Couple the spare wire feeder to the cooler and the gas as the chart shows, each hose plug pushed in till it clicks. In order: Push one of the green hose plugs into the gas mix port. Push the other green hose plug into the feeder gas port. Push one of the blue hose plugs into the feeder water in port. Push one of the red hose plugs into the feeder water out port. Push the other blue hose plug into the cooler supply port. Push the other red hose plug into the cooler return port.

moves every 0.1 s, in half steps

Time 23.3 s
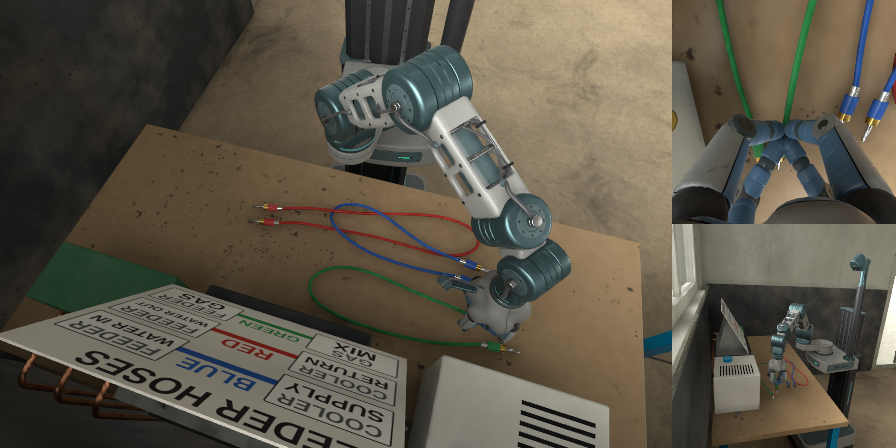C561 R560689304500600500588500547002t500488657i514500658m500509651r491500650e526595359

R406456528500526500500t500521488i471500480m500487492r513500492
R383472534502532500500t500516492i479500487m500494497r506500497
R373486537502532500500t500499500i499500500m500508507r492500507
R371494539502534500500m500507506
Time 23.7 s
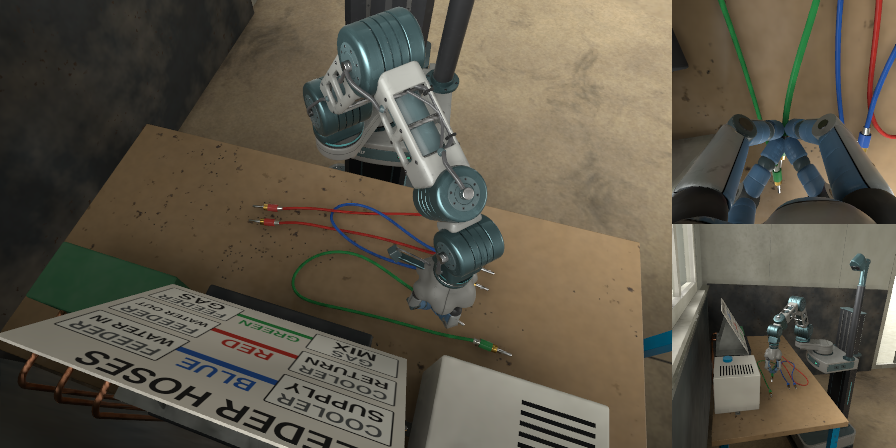C561 R535684311500600500597500526006t500486658i515500659m500512654r489500653e510587369

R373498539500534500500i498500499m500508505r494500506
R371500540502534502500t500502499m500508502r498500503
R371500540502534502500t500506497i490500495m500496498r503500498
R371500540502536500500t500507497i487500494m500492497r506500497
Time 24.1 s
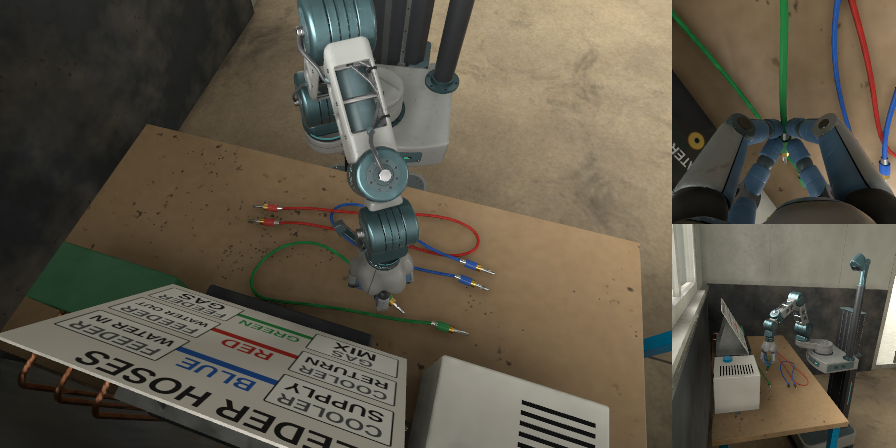C561 R509684320500600500600500500012t500486658i516500659m500516656r486500656e496582379

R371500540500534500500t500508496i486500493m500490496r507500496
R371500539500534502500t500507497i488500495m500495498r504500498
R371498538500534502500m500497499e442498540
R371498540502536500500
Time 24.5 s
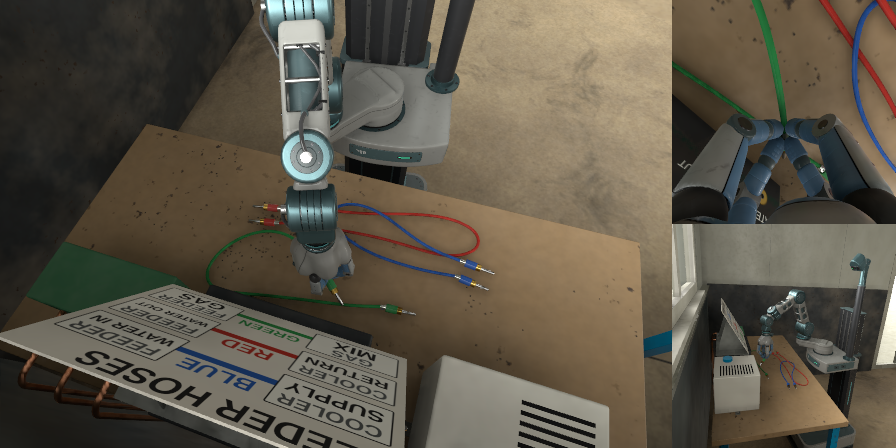C561 R481684328500600500597500475007t500486658i515500659m500512655r488500655e483580388

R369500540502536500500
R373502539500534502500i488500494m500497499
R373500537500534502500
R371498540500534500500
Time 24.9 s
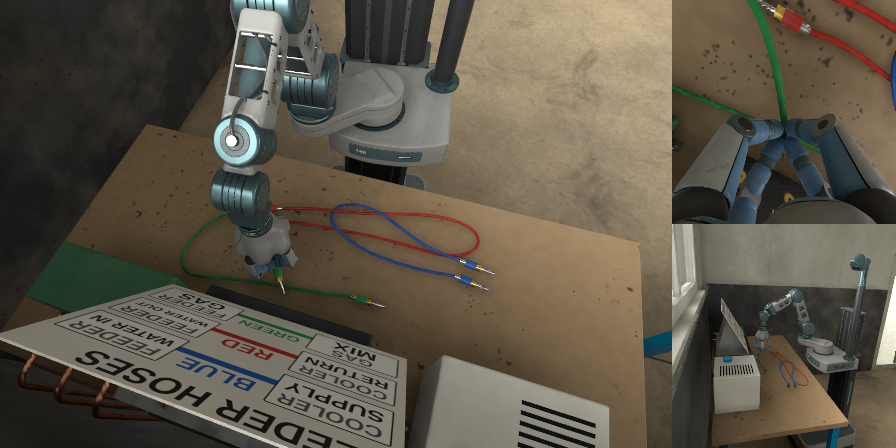C561 R454684336500600500587500451007t500486658i515500659m500512655r488500655e473580395

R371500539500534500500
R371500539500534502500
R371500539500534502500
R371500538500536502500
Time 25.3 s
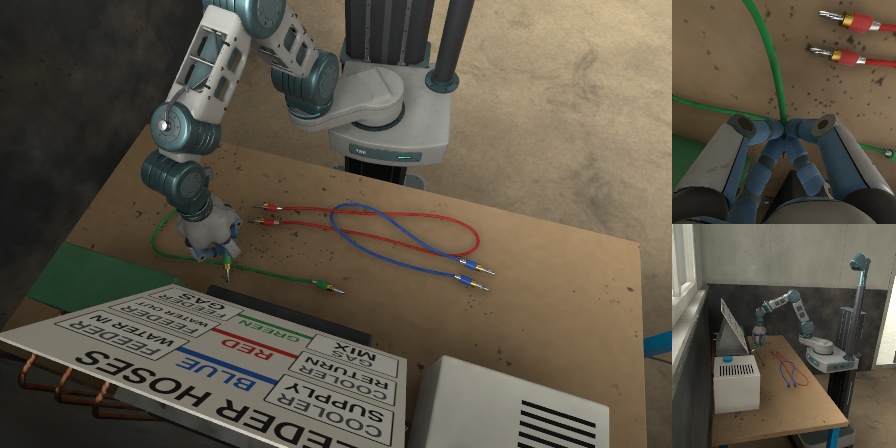C561 R427684345500600500573500431007t500486658i515500659m500512655r488500655e462583397

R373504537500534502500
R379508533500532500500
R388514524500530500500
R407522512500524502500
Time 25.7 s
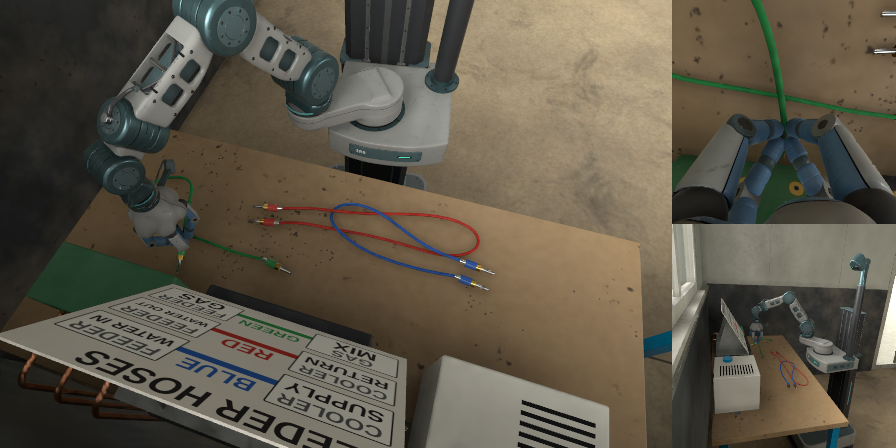C561 R402686351501600500555500417007t500486658i515500659m500512655r488500655e449588397

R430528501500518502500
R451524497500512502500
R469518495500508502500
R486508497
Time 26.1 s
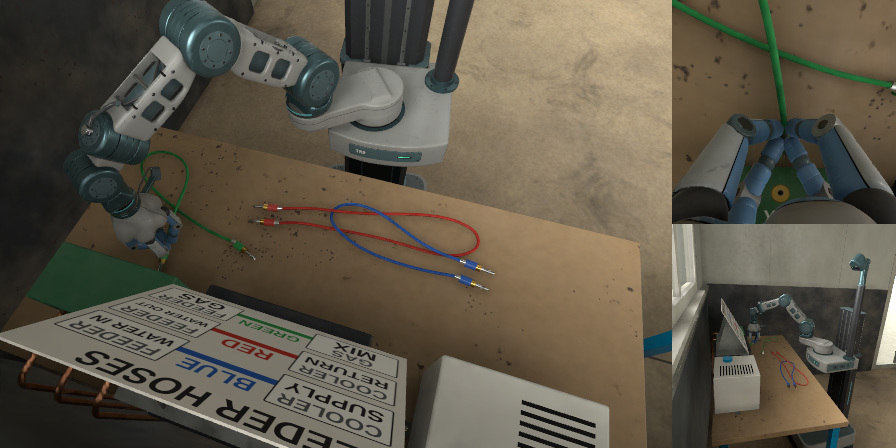C561 R393691350501600501548500412007t500486658i515500659m500512655r488500655e442595393

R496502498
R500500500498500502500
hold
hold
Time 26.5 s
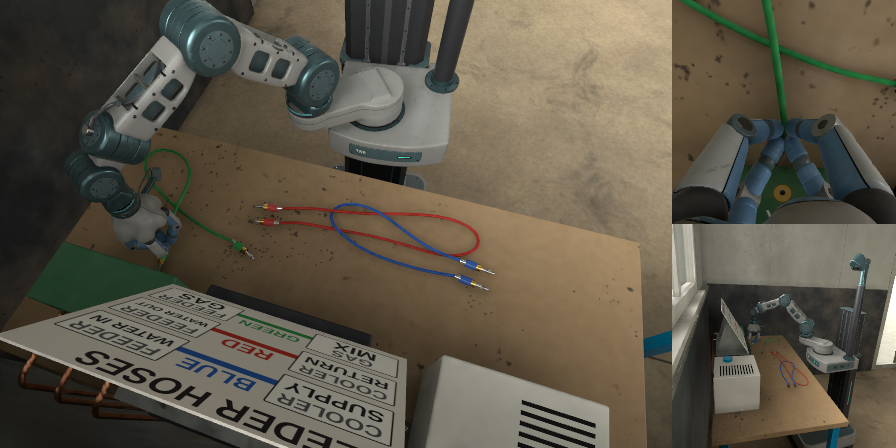C561 R392691350500600500548500412007t500486658i515500659m500512655r488500655e442595394

hold
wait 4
Rt500505497i491500495m500499499r500500499
Rt500496499i501500497m500507501r492500501
Rt500486499i512500498m500516502r483500502
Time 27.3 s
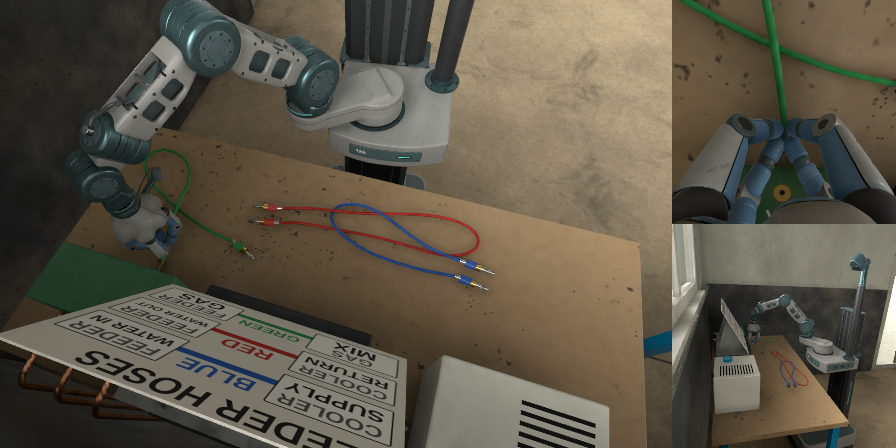C561 R393691350500600500548500412008t500485658i516500659m500513655r487500655e442595394

Rt500483500i516500499m500519503r481500503
Rt500485500i515500500m500515502r486500502
Rt500493500i508500500
Rt500498500m500503500
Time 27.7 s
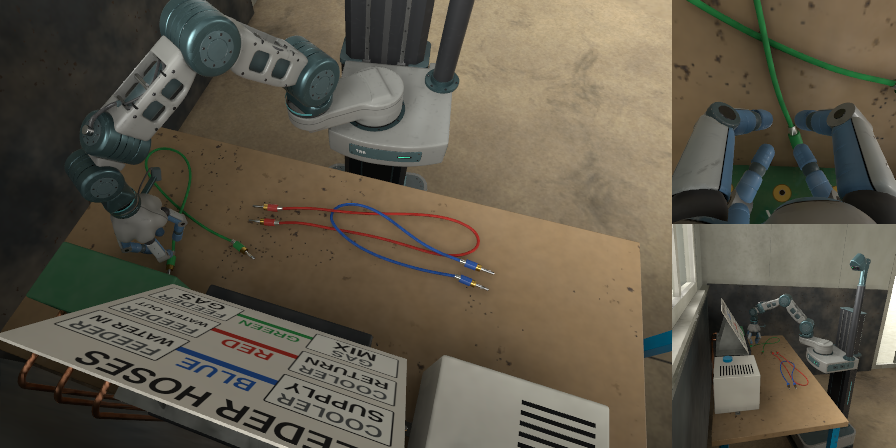C561 R393691350500600500548500412044t500468657i531500657m500531658r469500658e442595394

hold
hold
R504506500500494500500
R506514495500486500500
R507522493500480500500
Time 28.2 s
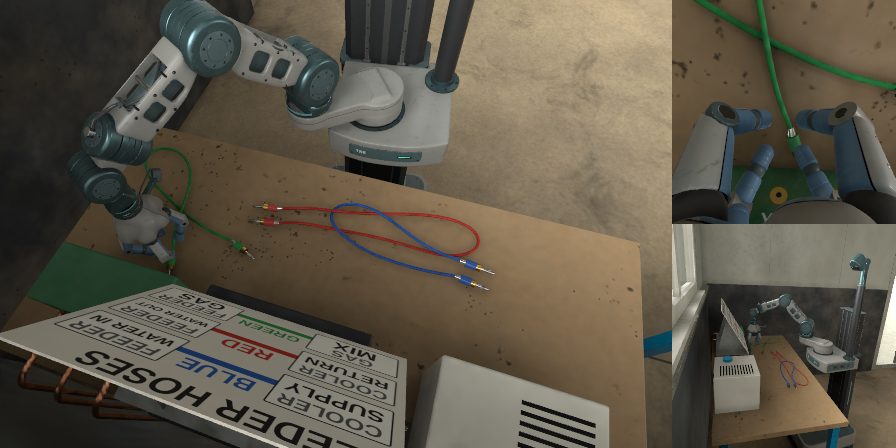C561 R393692350500600500552500415044t500468657i531500657m500531658r468500658e442595393

R507526491500476500500
R509524491500476500500
R507520493500478500500
R506516495500484500500
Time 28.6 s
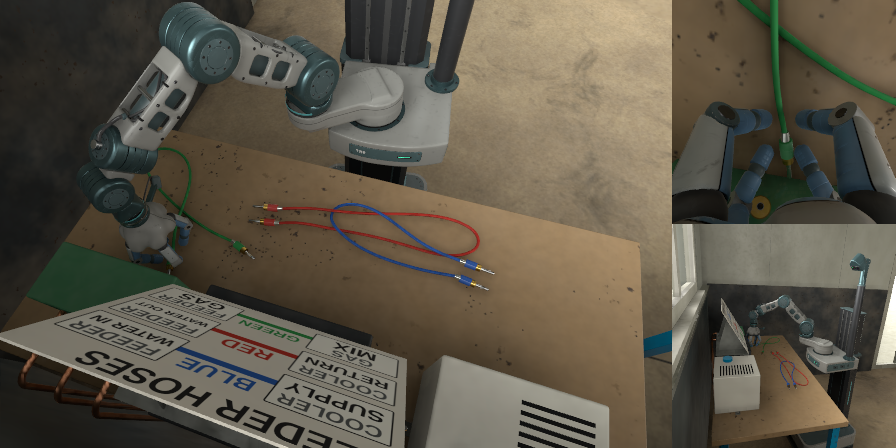C561 R395697348500600500566500425044t500468657i531500657m500531658r468500658e441597391

R504512498500490500500
hold
R500500498500498500500
hold
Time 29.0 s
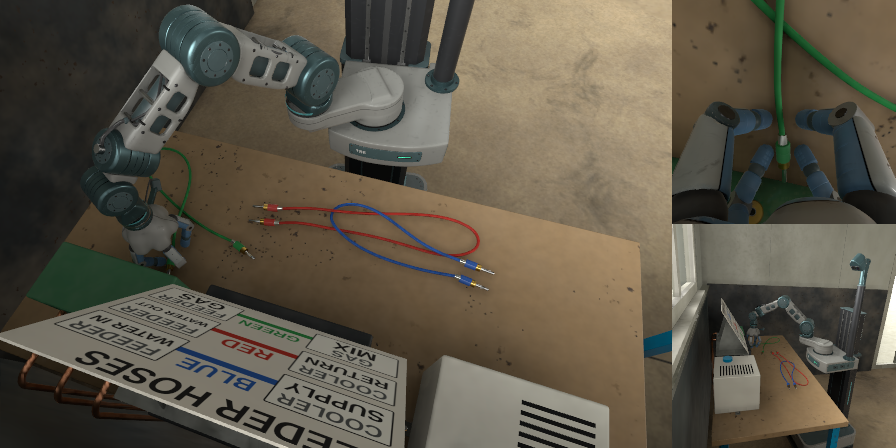C561 R395699348500600500569500428044t500468657i531500657m500531657r469500657e441598391

Rt500505500i496500500m500495500r505500500
hold
Rt500505500i496500500m500495500r505500500
Rt500505500i496500500m500495500r505500500
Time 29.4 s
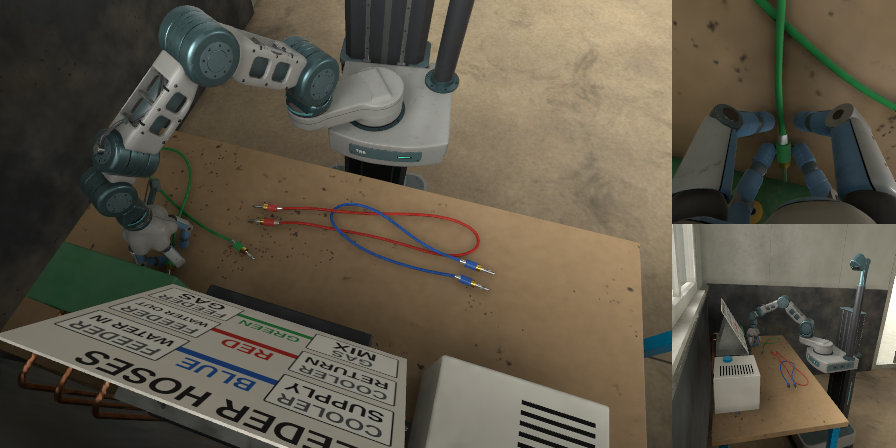C561 R395698348500600500569500428035t500473657i528500657m500527657r473500657e441598391

Rt500505500i496500500m500495500r505500500
Rt500505500i496500500m500495500r505500500
Rt500505500i496500500m500499500r501500500
Rt500505500i496500500
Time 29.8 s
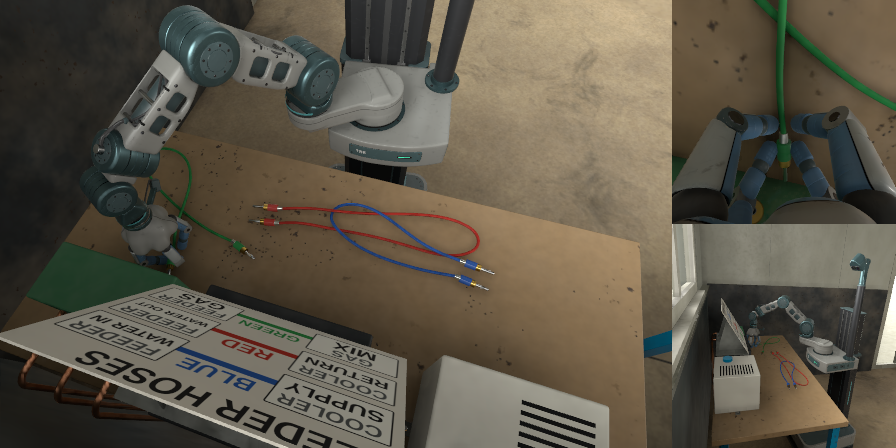C561 R395698348500600500569500428026t500479657i524500657m500524658r476500658e441598391

Rt500505500i496500500
Rt500505500i495500500
Rt500505500i495500500
Rt500506500i495500501
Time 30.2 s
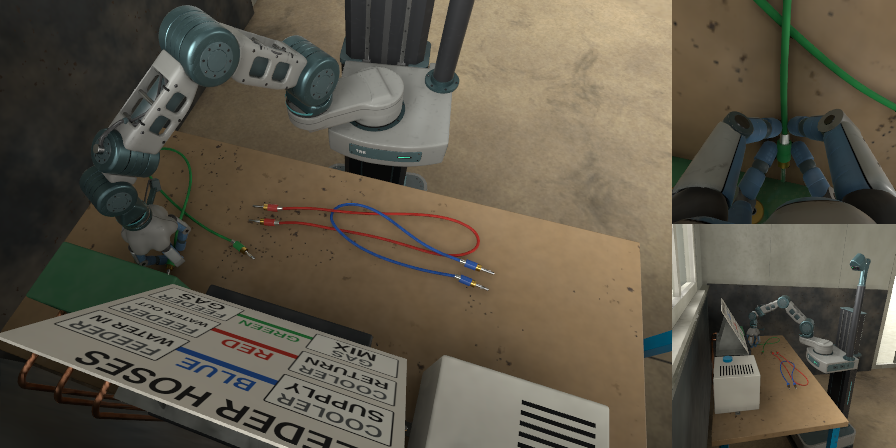C561 R395698348500600500569500428022t500484658i519500657m500525658r475500658e441598391

Rt500506500i495500500
Rt500507499i494500499
Rt500502499i493500499
Rt500502498i492500498
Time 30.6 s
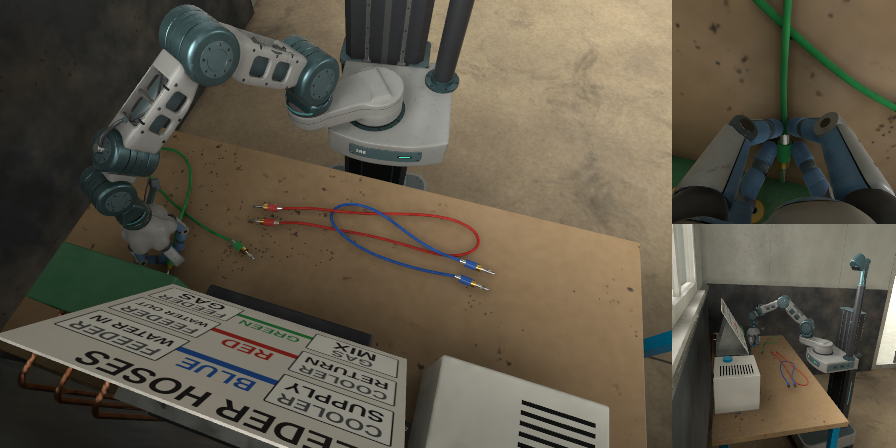C561 R395698348500600500569500428020t500486659i517500659m500525658r475500658e441598391

Rt500505498i496500498m500498499r502500499
Rt500514493i484500491m500485493r514500493
Rt500521488i472500482m500473486r526500486
Rt500526483i464500474m500466479r533500479
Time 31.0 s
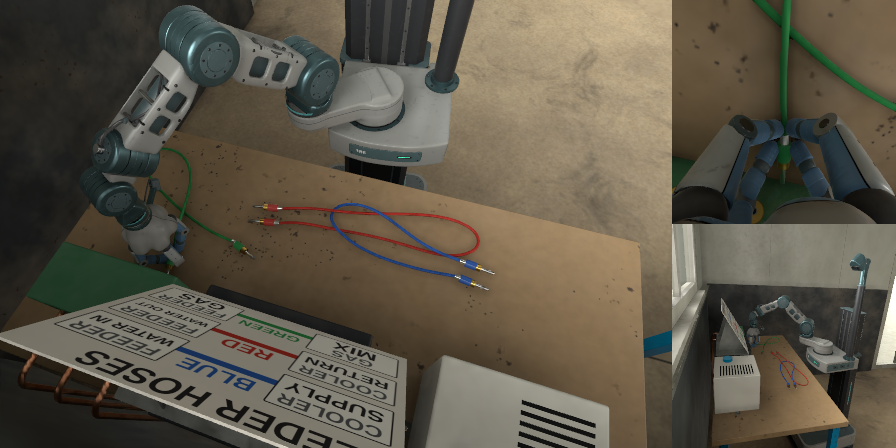C561 R395698348500600500569500428016t500487658i515500658m500522657r479500656e441598391

Rt500525484i466500476m500468480r531500481
hold
hold
R502490504e501498512
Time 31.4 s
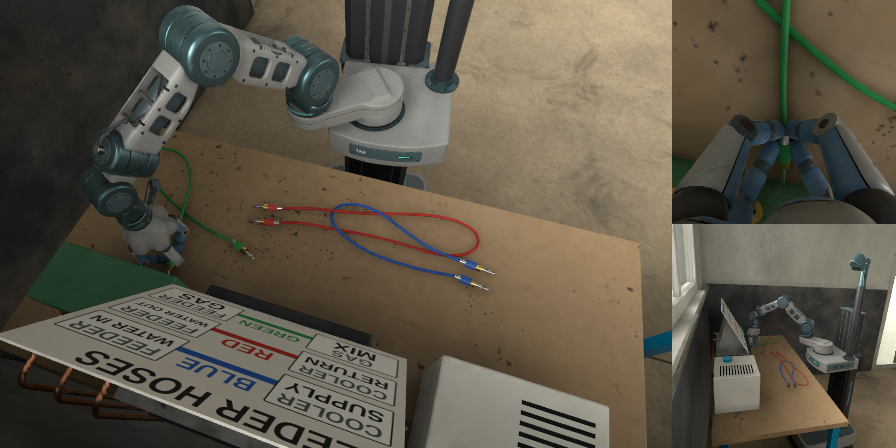C561 R395698348500600500569500428014t500488658i514500657m500521656r480500656e441598391

R503480510500502500500
R504464518500504500500
R504454520500508500500
R497454514500518500500
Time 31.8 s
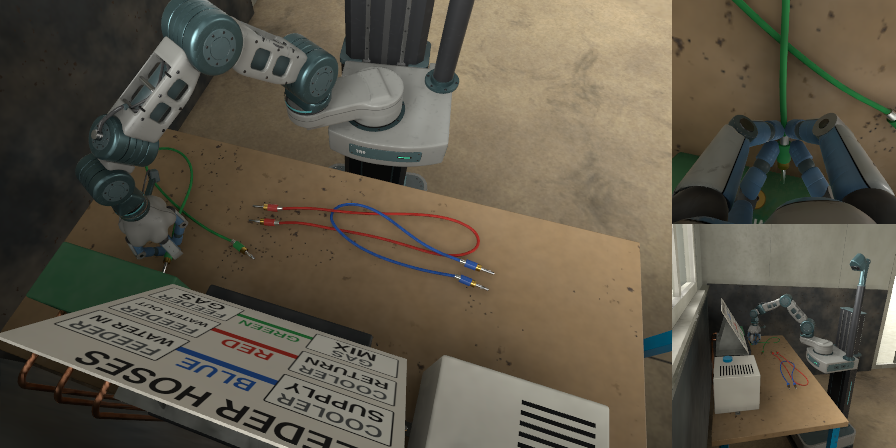C561 R396692350500600500567500426014t500488658i514500657m500521656r480500656e443594395

R491466511500526500500
R488484501500526500500
R487498495500524500500
R489508495500518498500
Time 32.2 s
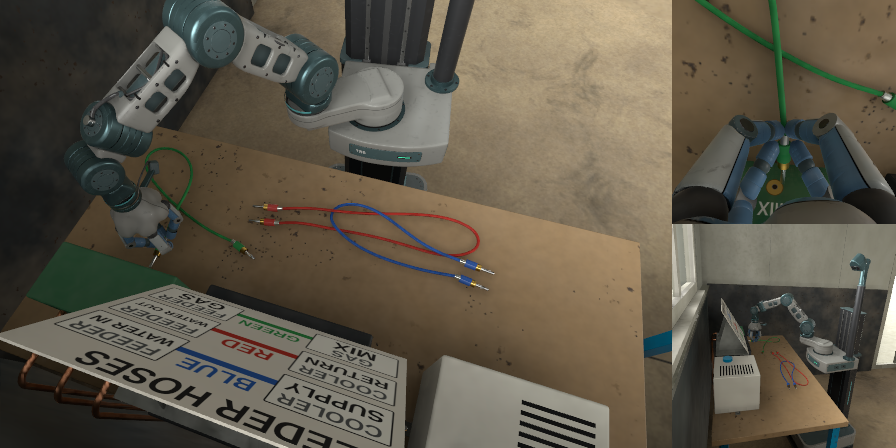C561 R394688352500600500553500415014t500488658i514500657m500521656r480500656e443593396

R494510497500512500500
R498508500
hold
hold
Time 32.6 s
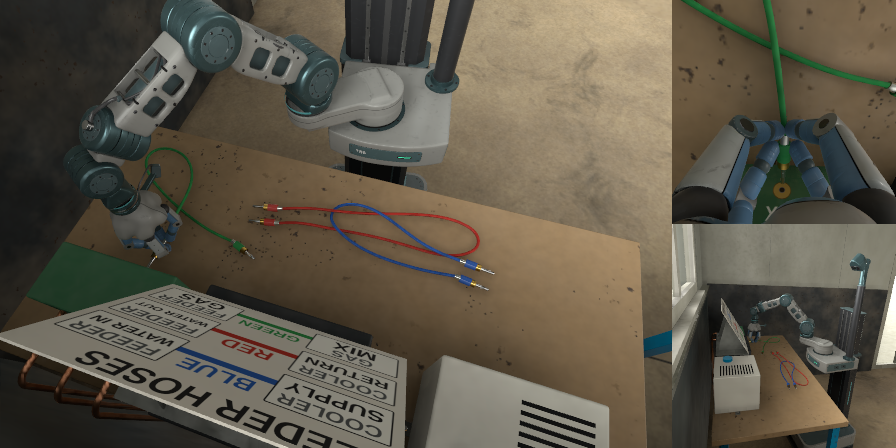C561 R393689351500600500548500412014t500488658i514500657m500521656r480500656e442594395

R500500500
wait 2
R500500498
R497500494
R497500490
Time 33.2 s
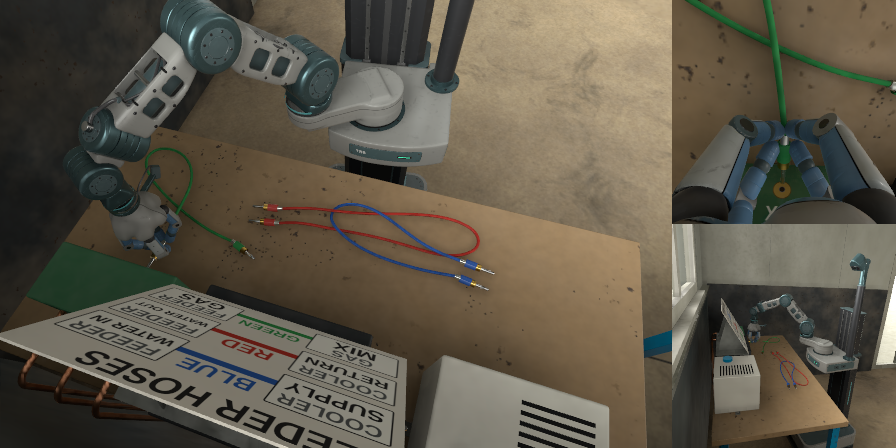C561 R393689350500600500548500412014t500488658i514500657m500521656r480500656e442595395

R497500488
R497500490
R497500490
R497500490
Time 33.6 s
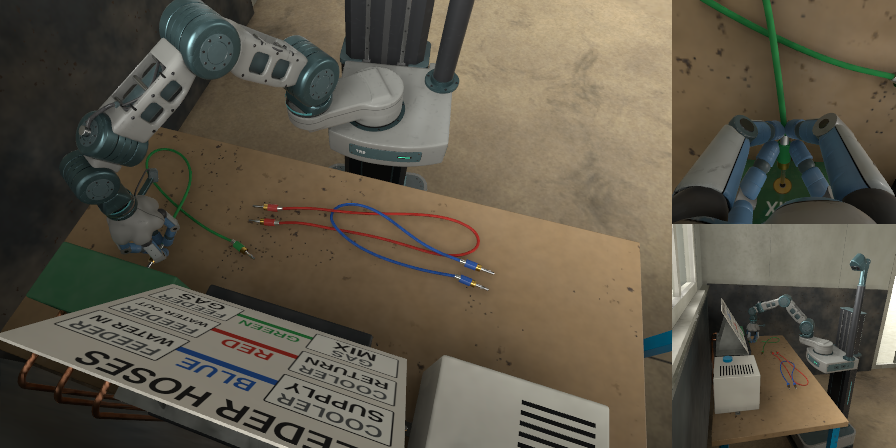C561 R392689348500600500548500412014t500488658i514500657m500521656r480500656e441596393

R497500490
R497496492
R497492494
R499492494500502500500
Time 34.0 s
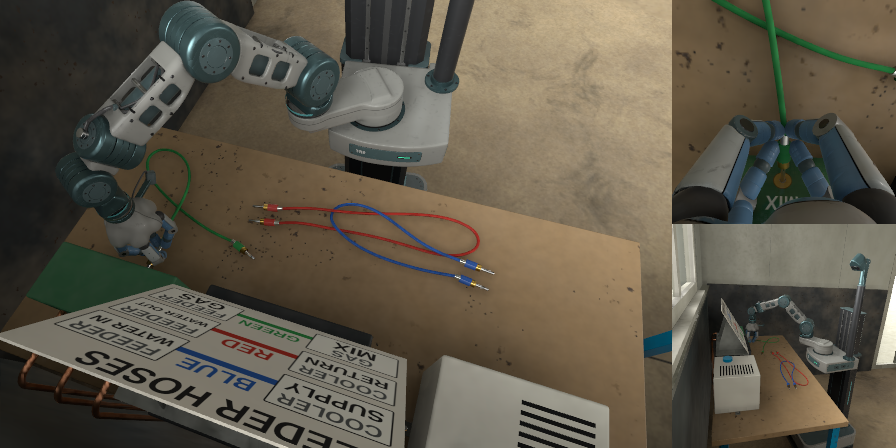C561 R391689347500600500548500412014t500488658i514500657m500521656r480500656e441597392

R499492492500504500500
R499494492500504500500
R497496492500504500500t500524485
R497500490t500521488i471500481m500474485r523500487
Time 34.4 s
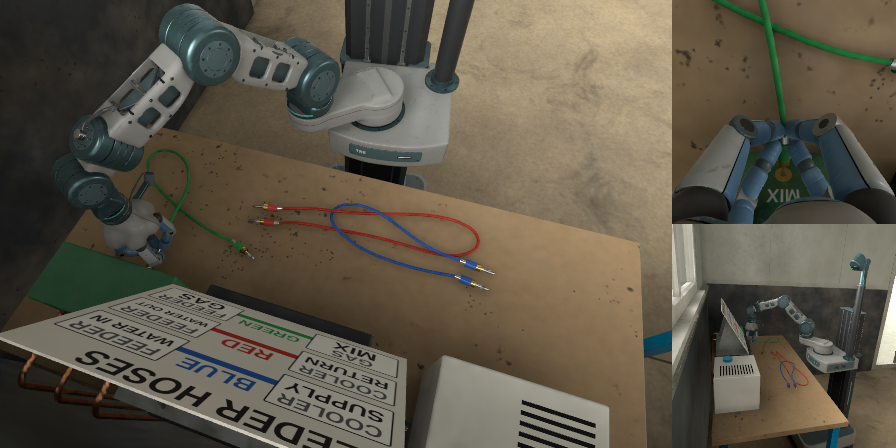C561 R391688345500600500545500411012t500488658i514500657m500520656r483500655e441597391

R497500488t500517490i476500485m500480489r517500490
R497500486t500514493i482500490m500485493r512500495
R496500484t500510495i487500493m500491496r506500497
R497500488t500507497i491500496m500495498r502500499
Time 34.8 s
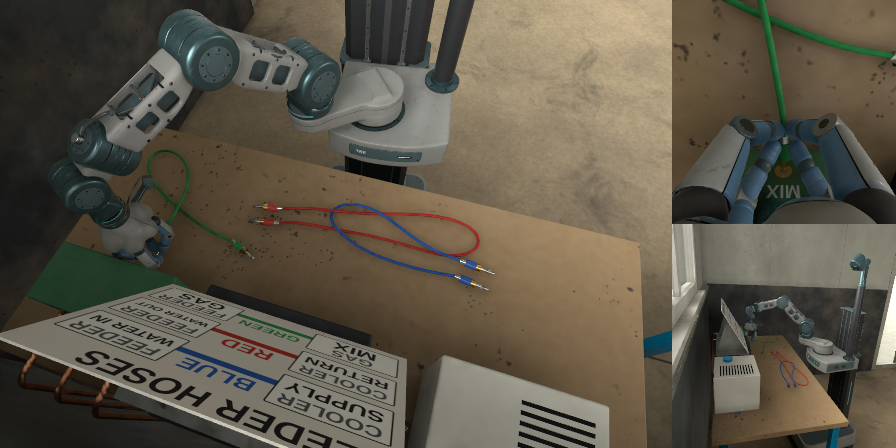C561 R391688343500600501545500411014t500488658i515500658m500521656r482500655e440598389

hold
Rr503500499
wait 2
R500500498t500506497i492500496m500495499r502500500
R500500500t500498498i499500497m500499499r499500500
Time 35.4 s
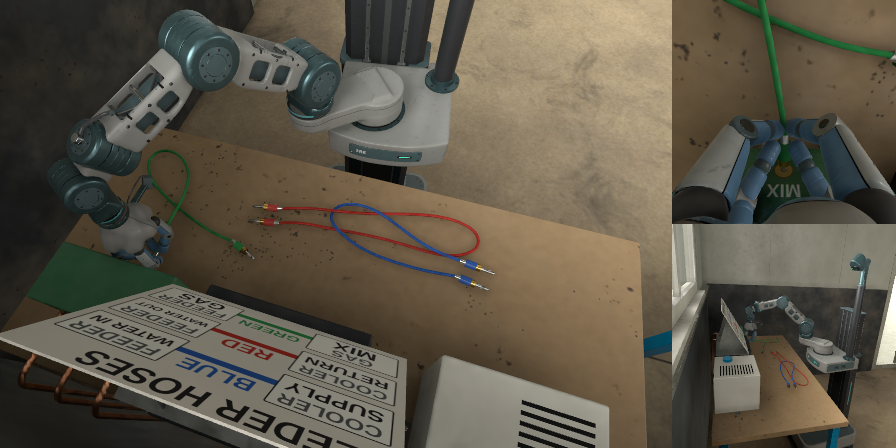C561 R391687343500600500545500411015t500487658i516500658m500521656r481500655e441598389

R500500502t500490499i507500499m500503501r495500502
Rt500488499i509500499m500504501r494500502
R500500502t500489499i509500499m500504501r493500502
R502502504t500494500i506500500m500504501r495500502
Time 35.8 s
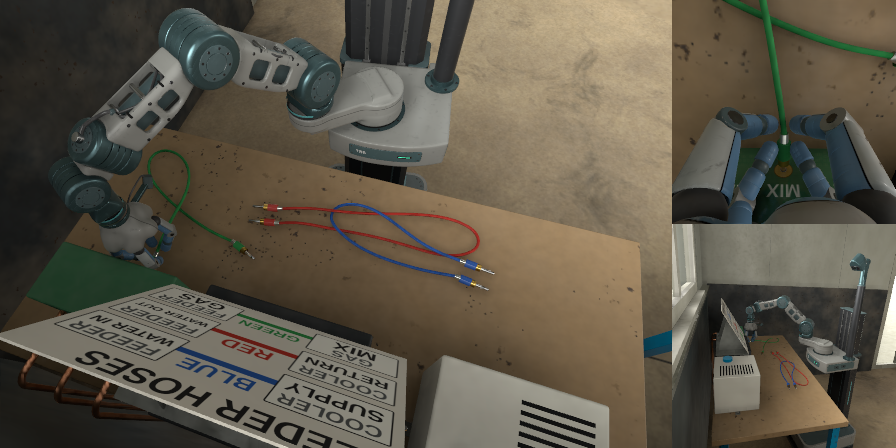C561 R391687344500600500545500411029t500476657i523500657m500524657r476500657e441598389

R503504510494500501500t500498500i502500500m500502500r498500501
R504506516488502503500t500505500i496500500m500495500r504500500
R504508522486502505500t500510500m500495500r506500500
R508510521486500505500t500504500i495500500m500495500
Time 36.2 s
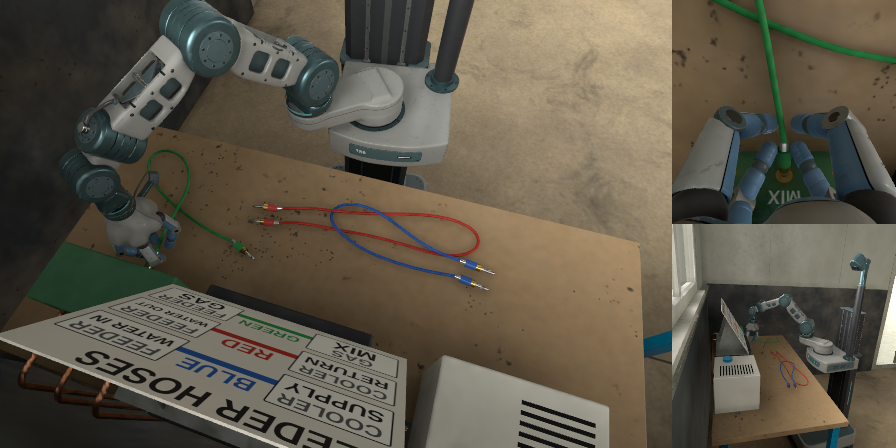C561 R391689346498600494545496411026t500478657i523500657m500523658r476500658e442595395

R508508517486500503500t500504500i495500500m500495500r506500500
R505506514490502501500t500503500i496500500m500495500r505500500
Rt500501500i499500500m500499500r502500499
R502500496498500500500t500506498i491500496m500491496r509500496
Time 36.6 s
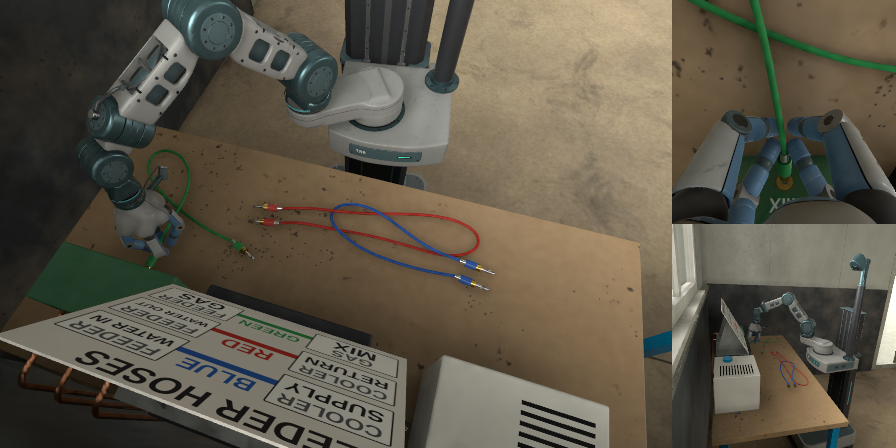C561 R392690349496599487544490411017t500483657i519500657m500518658r482500658e442592400

R499498490t500501500i498500500m500498500r501500500
R499498486t500505498i493500497m500492497r508500497
R496498482t500507497i490500495m500487494r513500494
R496498478t500510495i487500493m500485492r515500492
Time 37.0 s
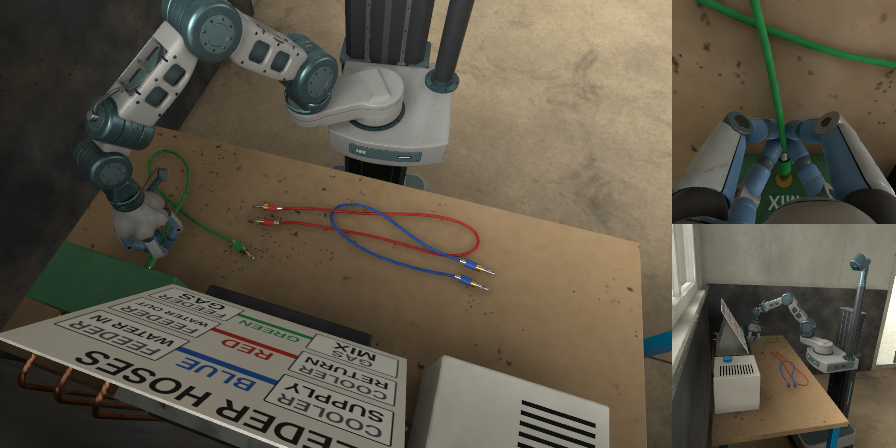C561 R392690348496599487544490411009t500486656i512500655m500514656r486500656e442592398

R495500474t500507497i491500496m500487494r512500494
R493500473t500504498i494500497m500490495r510500495
R493498469t500503499i496500498m500492496r508500496
R495498470t500502499i497500499m500493497r507500497
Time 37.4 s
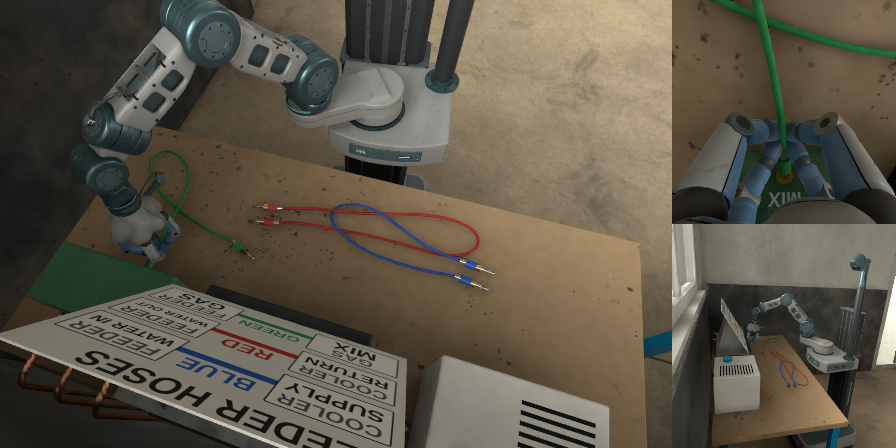C561 R391690345496599487544490411007t500488655i512500654m500514656r487500656e441594397

R497498476t500501500i498500500m500495498r505500498
R498500478498498502500t500501500i499500500m500496498r504500498
Rt500501500m500497499r503500499
Rt500500501i501500500m500498499r502500499
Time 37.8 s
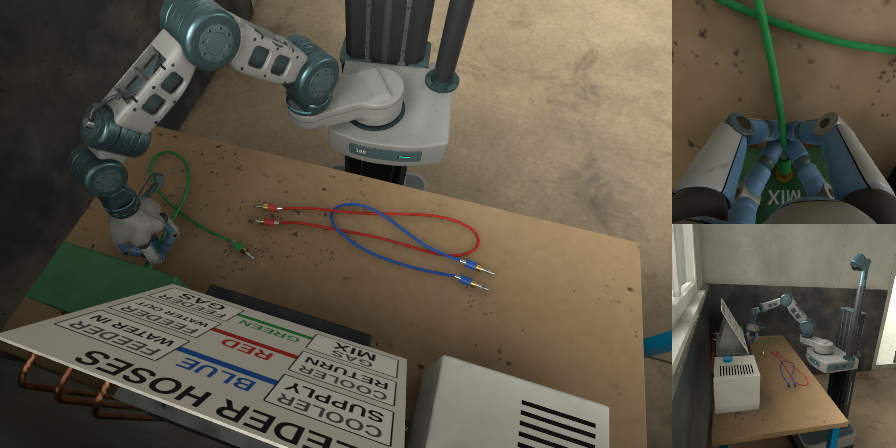C561 R391690345496599488544490410008t500487656i512500655m500514656r487500656e441594396

Rt500499500i501500501m500499500r501500500
R498498484t500498500i503500501m500501500r499500500
R501498494t500492500i509500501m500507501r492500501
R505494506t500485501i515500501m500515501r485500501
R508484519t500484501i516500501m500516501r483500501
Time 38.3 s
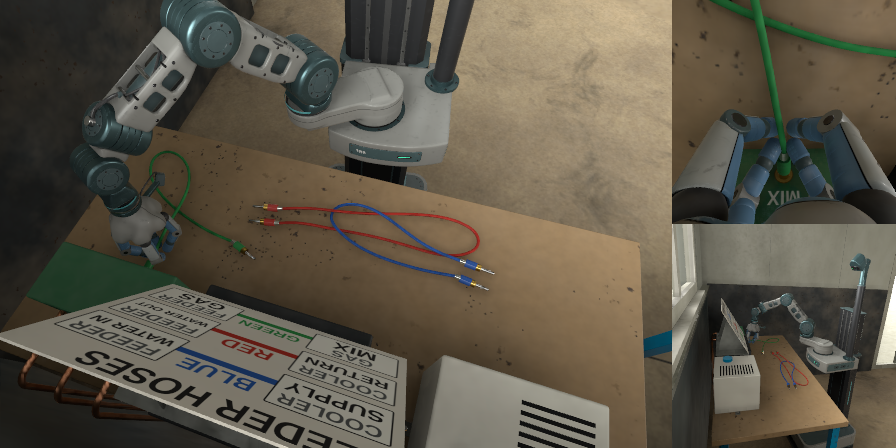C561 R391690345496599487544490411021t500479657i520500656m500519657r482500656e442593397

R511468529500496500500m500513501r484500501
R513452533502494500500t500495500r492500500
R519450526502486500500r497500500
R530460517504472498500m500501500
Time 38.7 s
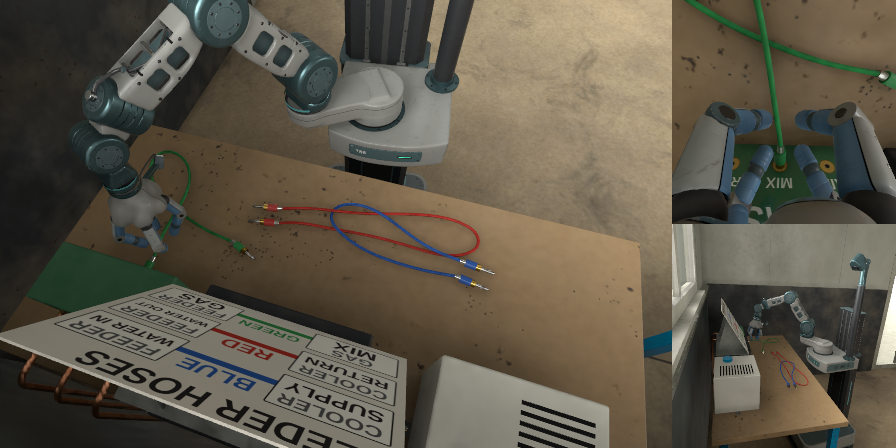C561 R395681351496599487549491414044t500468657i531500657m500531658r468500657e447588403

R537472510506460497500r501500500
R543482506506454499500
R549488503506450499500
R553492503506448499500
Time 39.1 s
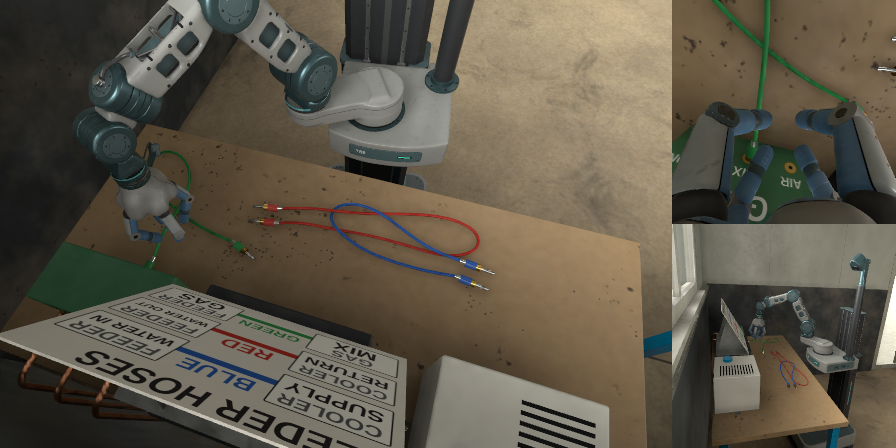C561 R403677353500599490574493433044t500468657i531500657m500532658r468500657e451585406

R552498501506446499500
R552504501506444501500e517496508
R554508500506444501500
R555514504506444501500
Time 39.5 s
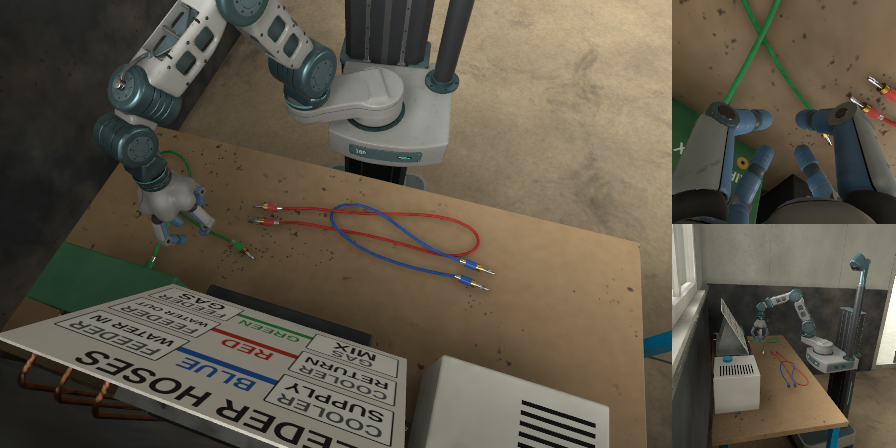C561 R415677353502600495595496468044t500468657i531500657m500532658r468500657e455583407

R553518503504446502500
R548520501504450504500
R542518502504456504500
R536516502504462502500
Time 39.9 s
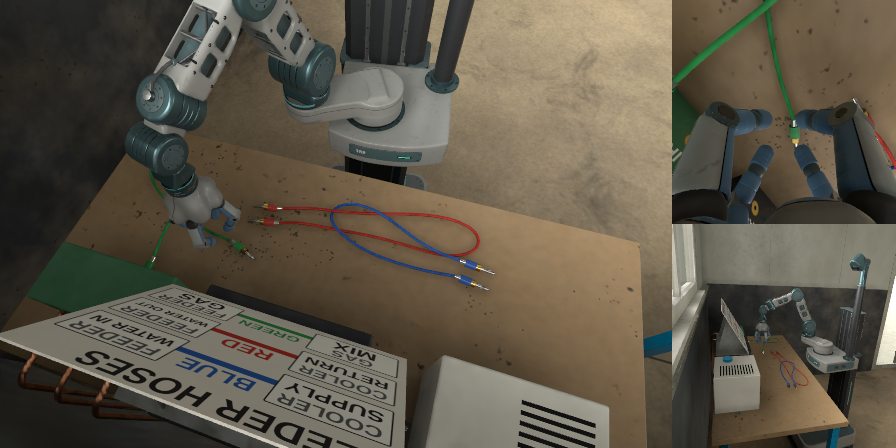C561 R425681354501600499600499504044t500468657i531500657m500532658r468500657e459582407

R526512501502472502500
R518508502500480502500
R512504501
R506502499500496500500
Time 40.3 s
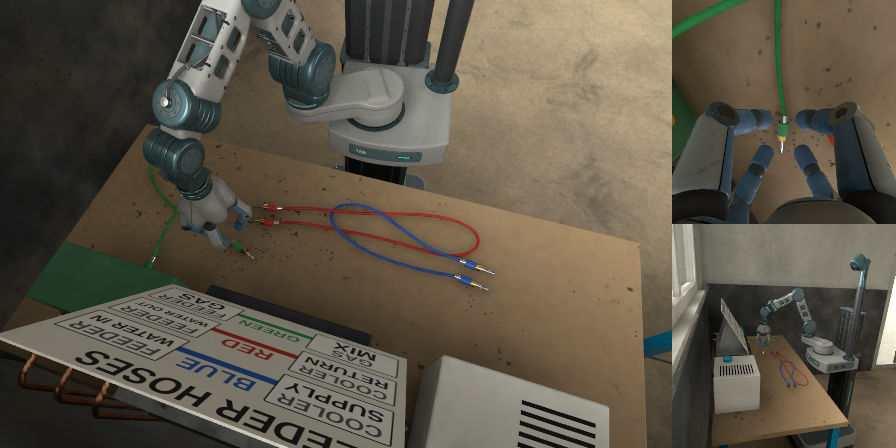C561 R429683354500600500598500520044t500468657i531500657m500532658r468500657e461581408

hold
hold
hold
R500512500500504500500
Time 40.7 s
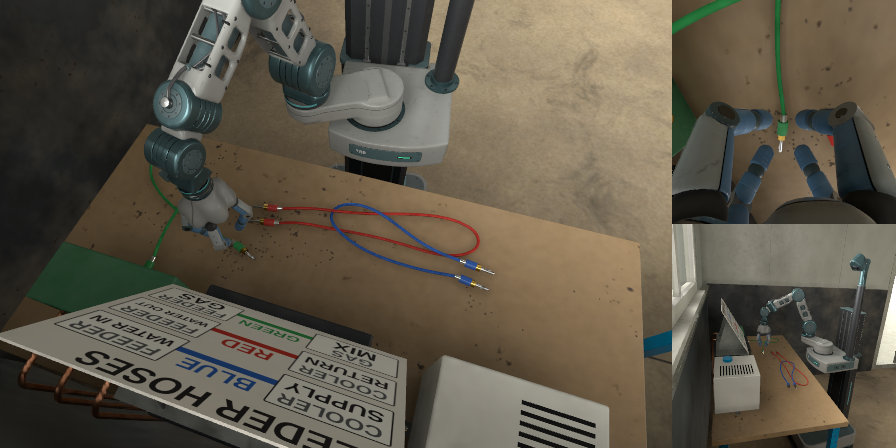C561 R429683354500600500598500520044t500468657i531500657m500532658r468500657e461581407

R500528500500510500500
R502542498500512500500
R502550498500512500500
R502548500500510500500
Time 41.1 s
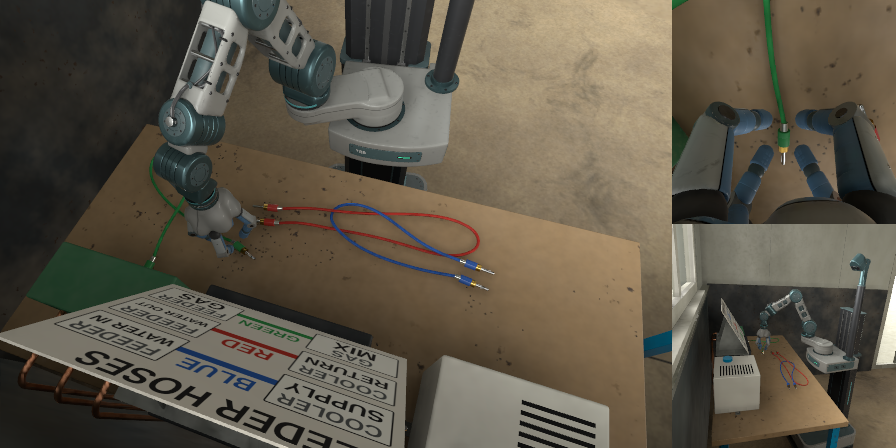C561 R430693354500600500599500512044t500468657i531500657m500532658r468500657e459583404

R500542500
R500530500
R500520500
R500510502
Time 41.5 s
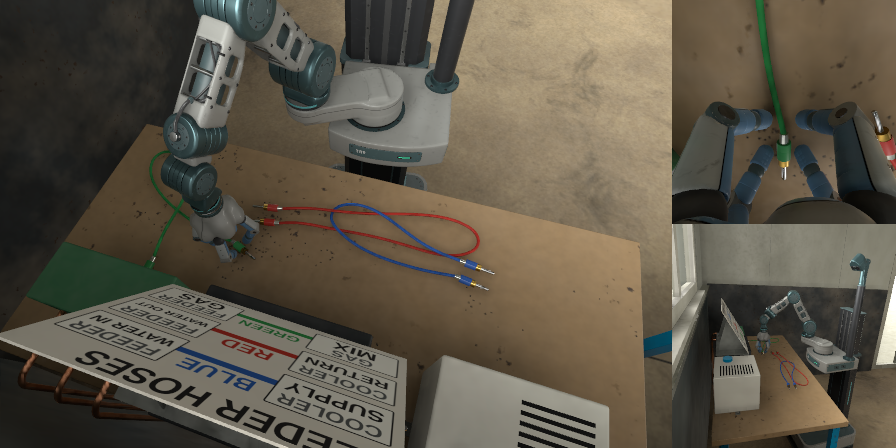C561 R430698354500600500599500511044t500468657i531500657m500532658r468500657e457586400

R500504500
hold
Rt500505500i496500500m500495500r504500500
hold
Ri496500500m500495500r504500500
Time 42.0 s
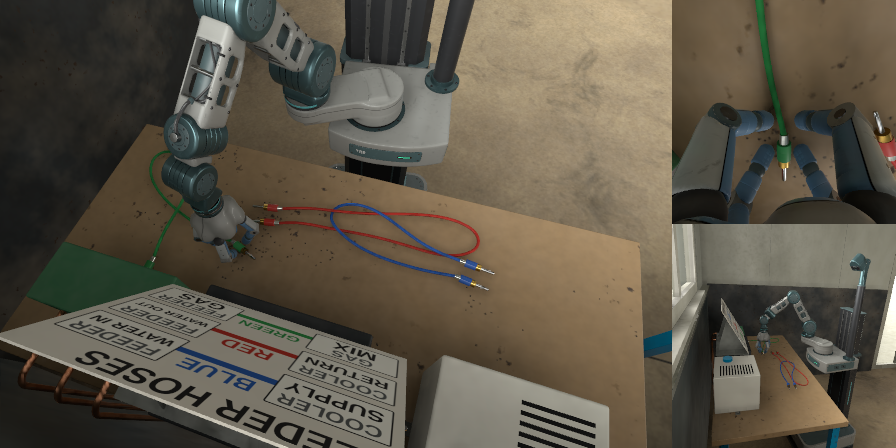C561 R430699354500600500599500511038t500472657i529500657m500529658r471500657e457586400

Rt500505500i496500500m500495500r504500500
Rt500505500i496500500m500495500r504500500
Ri496500500m500495500r504500500
Rt500505500i496500500m500495500r504500500
